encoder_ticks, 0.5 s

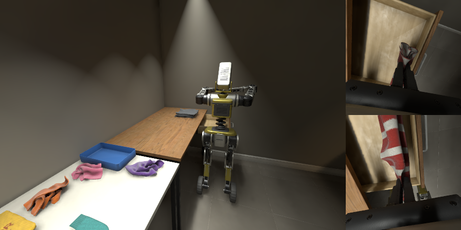R joints 106 20 -96 115 -76 83 -89, 330 -17 976, -1 0 -100, 4 -100 0, 5. L joints 99 2 -96 57 -79 90 -122, 529 -10 974, -1 0 -100, 5 -100 0, 4. Torso joints 381. Base. Camera -1457 -2 1430, 90 32 -29, 32 -95 -3
3258,2272,957,3351,1185,2997,1037,5,3176,2072,956,2699,1147,3077,655,4,381,0,0,2048

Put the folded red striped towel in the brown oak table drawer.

3259,2270,957,3351,1185,2998,1040,0,3176,2076,956,2704,1146,3076,655,4,381,0,0,2047
